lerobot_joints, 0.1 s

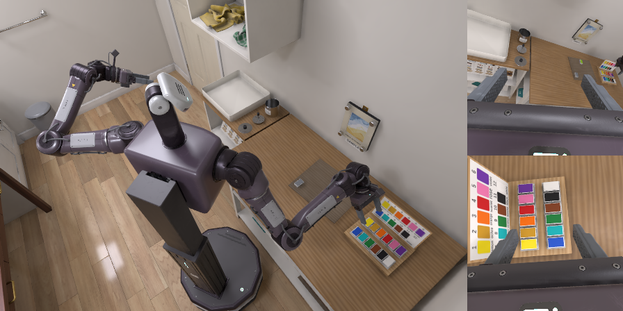R joints -16 32 38 98 3 -103 -97, 266 -671 179, -29 -48 -82, -86 52 0, 80. L joints 87 121 -56 121 -53 54 -78, 371 367 543, 57 -66 -48, -56 -75 36, 110. Torso joints 809. Base. Camera -377 -484 1260, 53 34 -78, 41 -90 -11
{"right_j1.pos": -16.0, "right_j2.pos": 32.3, "right_j3.pos": 38.5, "right_j4.pos": 98.2, "right_j5.pos": 2.7, "right_j6.pos": -102.6, "right_j7.pos": -96.7, "right_grip.pos": 73, "left_j1.pos": 87.4, "left_j2.pos": 121.3, "left_j3.pos": -56.5, "left_j4.pos": 120.7, "left_j5.pos": -53.5, "left_j6.pos": 54.2, "left_j7.pos": -77.7, "left_grip.pos": 100, "t1.pos": 808.6, "forward.pos": 0.0, "left.pos": 0.0, "turn_left.pos": 0.0}

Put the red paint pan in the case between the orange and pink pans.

{"done": true}
